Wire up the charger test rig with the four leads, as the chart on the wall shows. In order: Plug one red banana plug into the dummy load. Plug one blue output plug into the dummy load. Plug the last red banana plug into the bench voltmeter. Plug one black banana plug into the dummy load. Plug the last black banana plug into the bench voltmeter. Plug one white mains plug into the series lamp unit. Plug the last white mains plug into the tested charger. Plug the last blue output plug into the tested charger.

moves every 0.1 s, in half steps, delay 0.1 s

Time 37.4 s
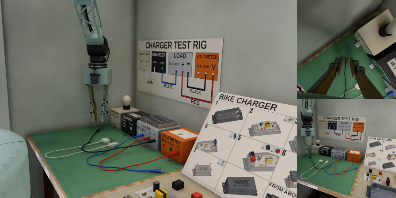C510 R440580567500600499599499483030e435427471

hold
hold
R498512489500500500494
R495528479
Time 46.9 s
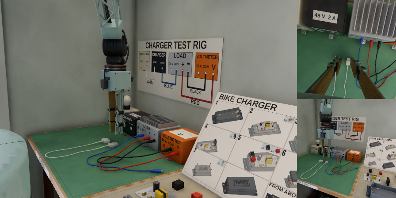C510 R465579522501600499556499417038e453398454

R461506533
R476504519
hold
hold
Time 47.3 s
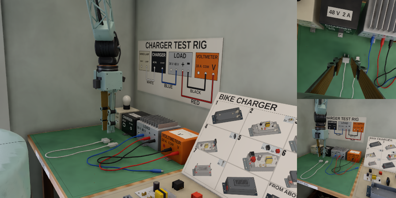C510 R457580528501600500557499418038e447401457

hold
hold
hold
R492510494500500500509
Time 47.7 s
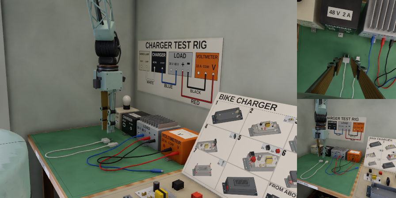C510 R458580528500600500557500418038e447401457

R482524487
R479540485500498500500
R484548488
R492542494
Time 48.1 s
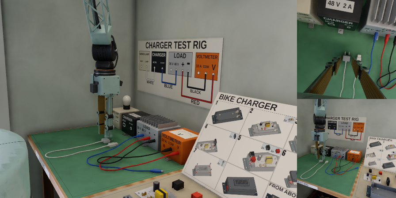C510 R454585525500600500558500418047e446403458

R497530498
R500512500
hold
hold
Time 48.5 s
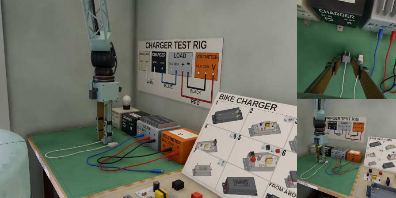C510 R454591525500600500558500418047e445407461

hold
R500500500500500500460
R500500500500500500460
R500500500500500500460
R500500500500500500460
R500500500500500500490
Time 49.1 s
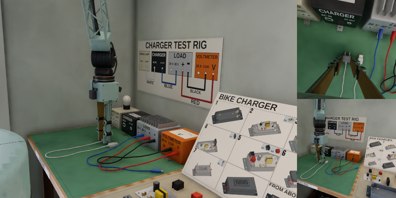C510 R454591525500600500558500418034e445407461

R500500500500500500490
R500492500500500500490
R499476502
R497460518
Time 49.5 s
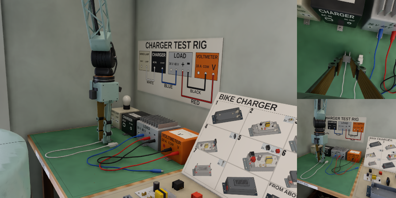C510 R454590525500600500558500418033e445407461

R494452542
R492462568497502500500
R488480588
R487496599500504500500
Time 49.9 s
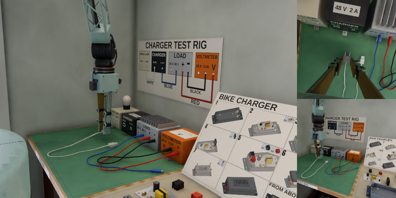C510 R453581533500600500557500418033e444405460

R487500602
R488498601506504499500
R488498601
R491500593
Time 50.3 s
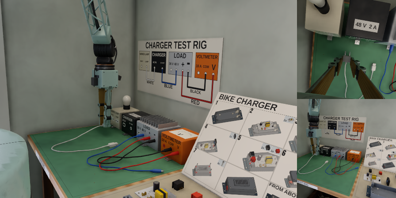C510 R450580553500600497555498417033e441418467

R500508582506502499500
R510512561
R517514537
R516512519
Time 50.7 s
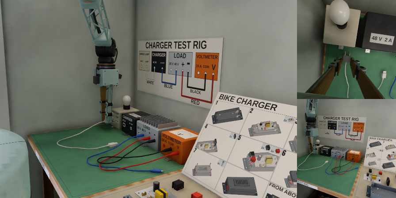C510 R449581570500600498554498416033e440433472

hold
hold
hold
hold
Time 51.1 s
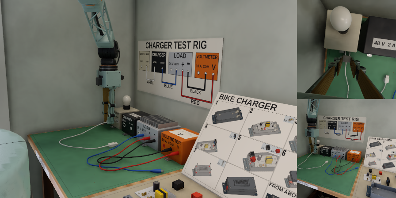C510 R451582572500600500554500416033e442435473

hold
R503500502
R506500505
R508500506
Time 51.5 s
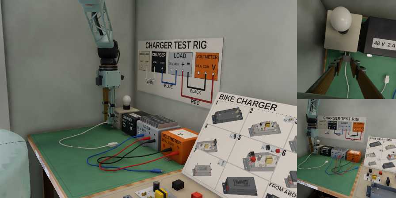C510 R452582572500600500554500416033e442435473

R510500507
R512502507
R516502509
R517500510
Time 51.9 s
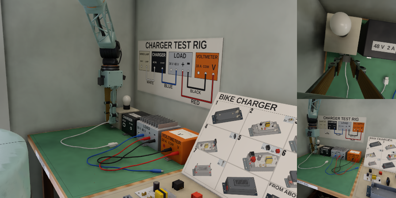C510 R454582574500600500554500416033e443437473

R521500513
R525500516
R524500518
R526500519
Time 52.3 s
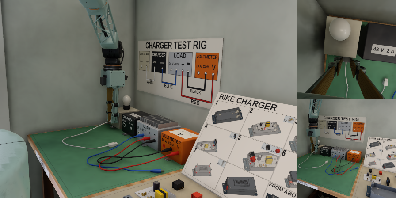C510 R456582575499600499554500416033e445440474

R531502522
R529502521
R523500517
R509500509
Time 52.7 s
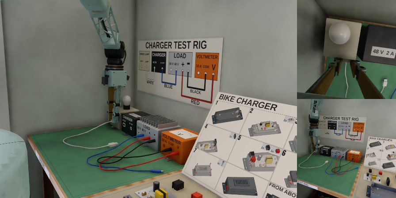C510 R457582576498600498554499416033e446443474

R497500500
R496500499
hold
hold
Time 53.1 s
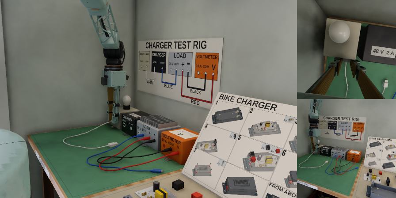C510 R457583576499600500554500416033e445440474

R503500500501502498513
hold
hold
hold
R500496500
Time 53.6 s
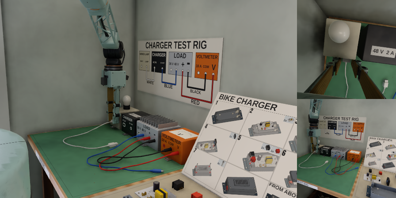C510 R457583576500600500554500416047e445440474

R498478496
R497460488
R502460457500498500500
R511478421
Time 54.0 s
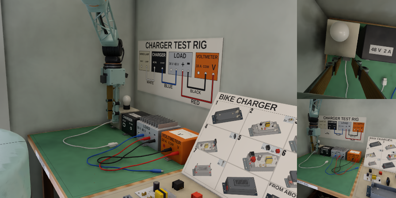C510 R456578575500600501554501416046e444435472

R517494396
R517500389497498500500
R518508387
R521510387496496499500
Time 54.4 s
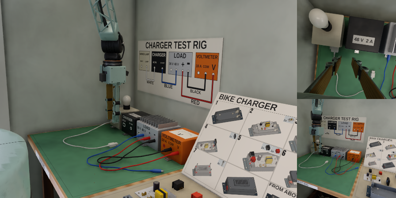C510 R459576555500600502555502416046e447415465

R521510387
R520510388494498501500
R518510397494498501500
R516508407494498501500
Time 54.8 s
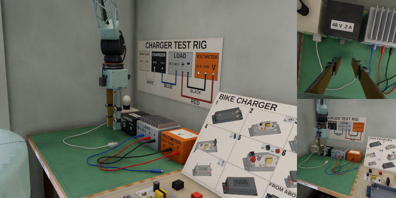C510 R463578532500600502557502418046e450402457

R512506429
R507506453
R504504478
hold
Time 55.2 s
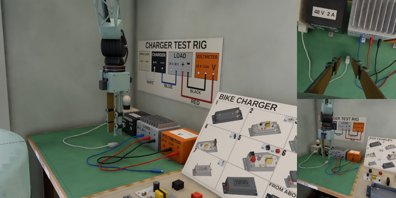C510 R466579517500600502557502418046e454395452

hold
hold
R500500500
hold
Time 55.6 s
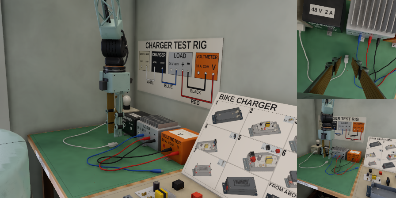C510 R466580516500600500557500418046e454396453

hold
R490512493500500500487
R482524487
R479540485
R482546487
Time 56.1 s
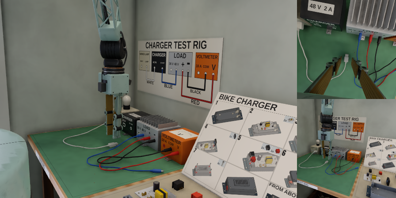C510 R464582514500600500557500418039e453397454

R490544493
R497532498
R500514500
hold
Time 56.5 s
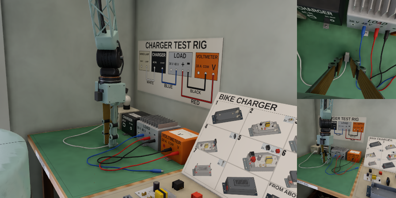C510 R462591513500600500557500418033e452402457

hold
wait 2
R500500500500500500466
hold
hold
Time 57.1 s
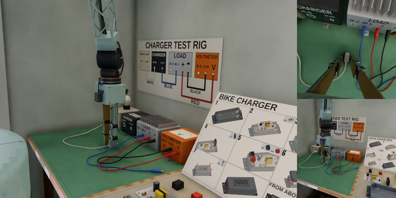C510 R462591513500600500557500418032e452403457

hold
hold
hold
R502490501
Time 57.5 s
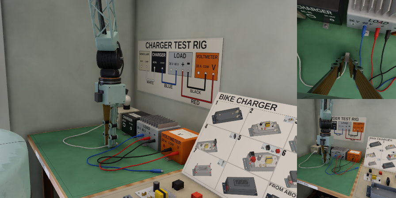C510 R462591513500600500557500418019e452403457

R500470503
R499454522
R497452555
R495468585497502500500
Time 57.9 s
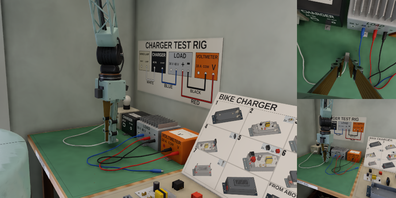C510 R462586514500600501557501418019e451399455

R493484604497504500500
R493494611503504500500
R493498614506504499500
R495500608
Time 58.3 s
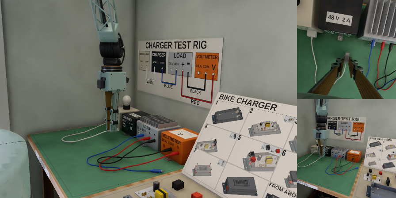C510 R461581534500600497556498417019e449407460

R502504598506502499500
R510510574
R517514547
R517514525
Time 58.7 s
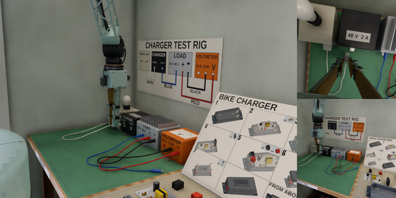C510 R461581553500600498554498416019e448420466

hold
hold
hold
R500500500
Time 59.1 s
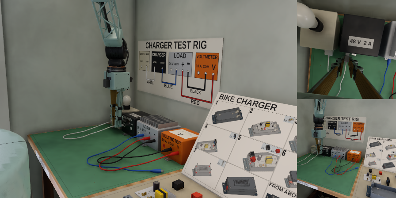C510 R463583556500600500554500416019e450422467

hold
hold
R503500502
R506500505
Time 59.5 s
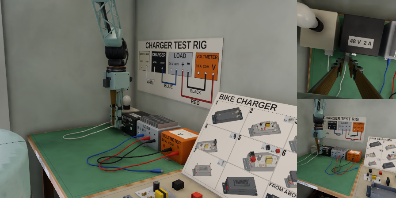C510 R463583556500600500554500416019e449422467

R508500506
R511500505
R512500507
R513500509
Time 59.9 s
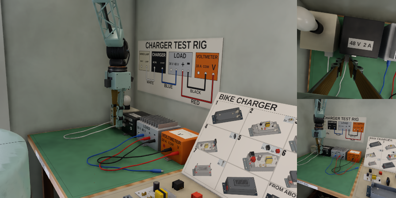C510 R465583557500600500554500416019e450423467

R516500512
R518500513
R522500514
R524500515
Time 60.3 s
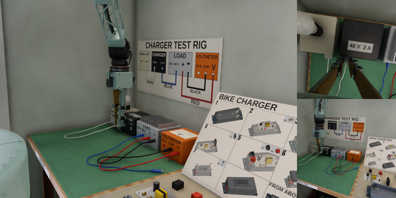C510 R466583559499600499554499416019e452425468

R519500511
R516502512
R506502505
R497500500
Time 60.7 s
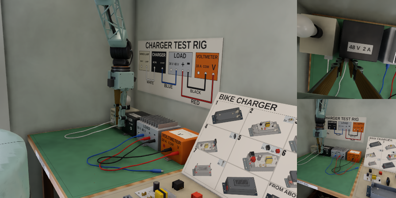C510 R467583559499600499554499416019e452426468

R498500499
hold
hold
R503500500500502500516
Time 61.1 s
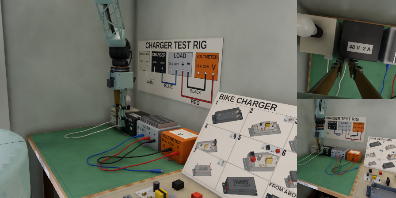C510 R467583559500600500554500416019e452424468

hold
hold
hold
hold
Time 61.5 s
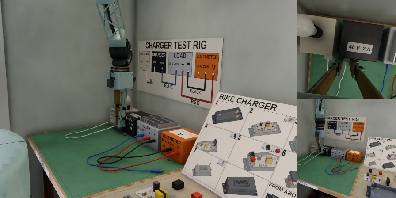C510 R467583559500600500554500416034e452424468

hold
R498490499
R497470498
R504458478
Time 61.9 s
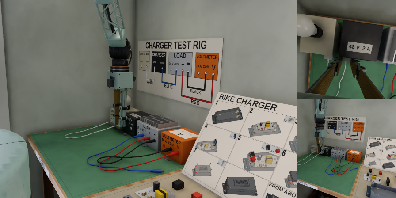C510 R467582559500600500554500416036e452424468

R516462447498504499500
R532480419498510499500
R540492405499512502500
R543502400499514502500
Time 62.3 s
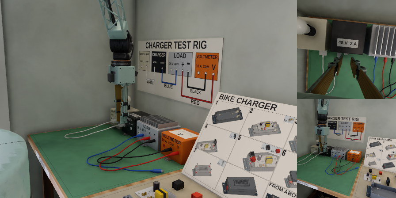C510 R471575547501600501550501413035e453412462

R546506400497518500500
R544506399494520501500
R544504399494518501500
R545504401496520499500
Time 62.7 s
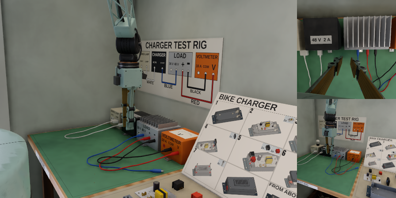C510 R480576526500600502539502408035e461401454

R543504400496520499500
R545506401496520499500
R544506399496522499500
R545506401497522500500
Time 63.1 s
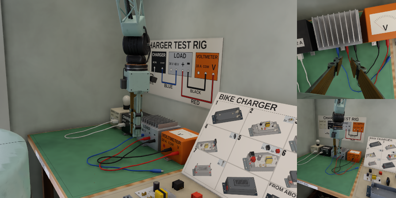C510 R490577505500600502525502403035e469392446

R546506400496520502500
R546506400494520501500
R543504400496520499500
R543504400496518499500
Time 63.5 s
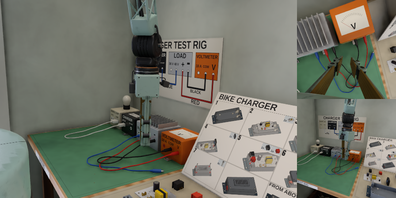C510 R499578484500600502510502401035e478387439

R545506401496516499500
R543506407496514499500
R537504416496512499500
R531504431497508500500
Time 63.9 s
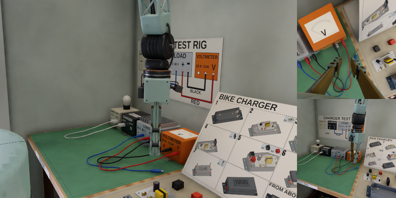C510 R508579464500600501498501400035e488383431

R522504449497504500500
R513502472
R504502488
hold
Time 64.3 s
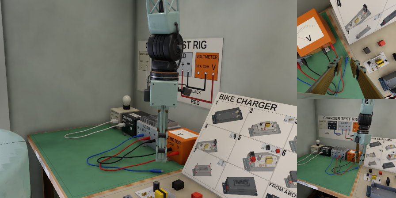C510 R512580455499600501496501400035e495382426

hold
R499500502498500499500
hold
R500500500
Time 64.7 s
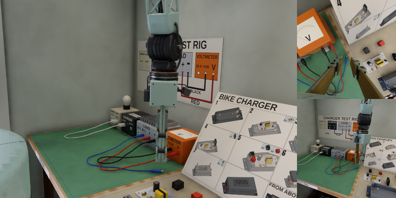C510 R512580455500600500496500400035e494382426

hold
hold
R489512502500500500484
R477526501
